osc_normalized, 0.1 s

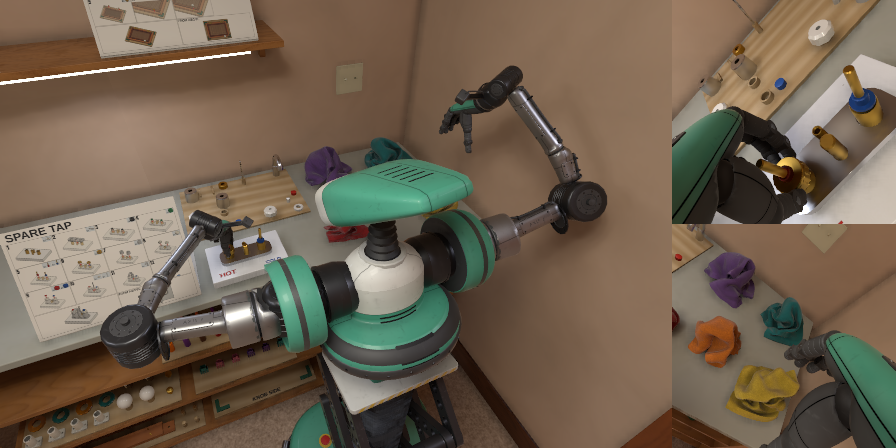R 331 -371 388, 0 0 -100, 100 0 0, 96, tips 15 -12 123, 21 106 124, 4 106 125, -13 107 122, -28 104 102. L 477 293 78, 0 0 -100, -97 24 0, 27, tips 17 -26 124, 24 -69 125, 6 -67 125, -10 -43 56, -22 -42 50. Base. Camera -438 318 920, 69 -29 -66, -39 -92 0

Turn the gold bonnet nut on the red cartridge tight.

[0.000, 0.000, 0.000, 0.000, 0.000, 0.000, -1.00, 0.000, 0.000, 0.000, 0.000, 0.000, 0.000, 0.000, 0.000, 0.000, 0.000, 0.000, 0.000, 0.000, 0.000, 0.000, 0.000, 0.000, 0.013, 0.000, 0.000, 0.000, 0.55, 0.013, 0.057, 0.013, 0.000, -0.032, 0.007, 0.000, -0.032, 0.007, 0.000, 0.000, 0.000, 0.000, 0.000, 0.000, 0.000, 0.000, 0.000]
